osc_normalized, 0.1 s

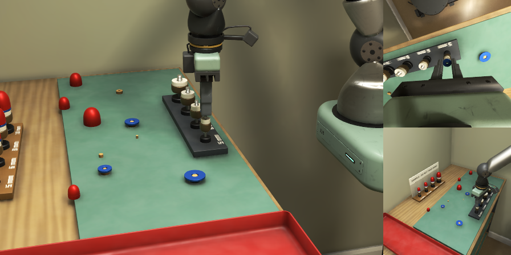R 439 51 964, 0 0 -100, 20 98 0, 21. Camera 738 1160 1435, -22 -89 -41, -97 24 -1

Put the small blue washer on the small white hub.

[-0.001, -0.001, -0.012, 0.000, 0.000, 0.000, 1.00]
